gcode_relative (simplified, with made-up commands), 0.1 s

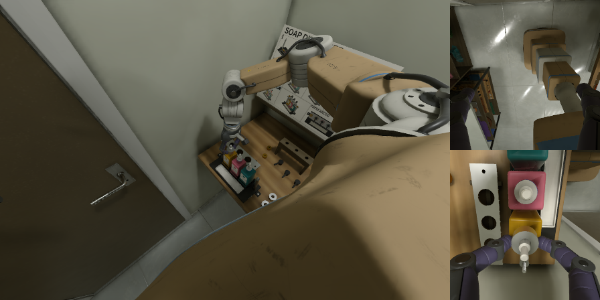R 374 -334 993, 0 0 -100, 2 100 0, 27, tips 0 -22 146, 0 22 146. L 332 230 1364, -18 0 -98, 0 -100 0, 126, tips 0 75 146, 0 -74 147. Base. Head -40 55. Camera 71 -48 1583, 44 -37 -82, -64 -77 0

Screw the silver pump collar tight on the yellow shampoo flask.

T1 G91 G1 X-0.3 Y0.3 Z-0.8 A0.0 B0.0 C-10.8 S12.5
